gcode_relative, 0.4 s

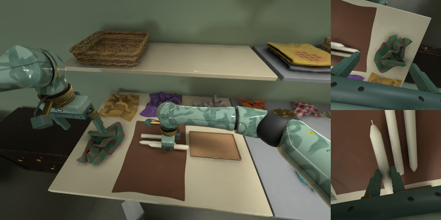R 425 23 877, -1 0 -100, 100 1 -1, 22. L 361 297 1065, 1 0 -100, 1 100 0, 110. Base. Head 6 46. Camera 136 8 1406, 69 7 -72, 10 -100 0

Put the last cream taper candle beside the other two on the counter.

T1 G91 G1 X-2.7 Y44.2 Z-12.4 A0.0 B0.0 C0.0 S17.9
